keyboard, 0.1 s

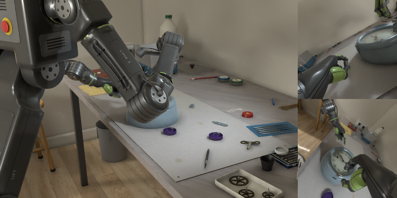R 23 419 1274, -1 100 -1, -24 0 97, 28, tips 15 25 124, 24 68 125, 6 68 125, -10 40 66, -21 39 60. L -150 528 1491, 36 93 -9, -88 31 -36, 0, tips 33 -78 94, 29 -110 122, 5 -40 64, -10 -38 59, -22 -37 54. Base. Camera 554, -1 33 94, 100 4 0

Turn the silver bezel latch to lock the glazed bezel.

R> x6 thumb -1 -8 2 index 1 4 1 middle 0 4 1 ring -1 0 1 little 0 0 1
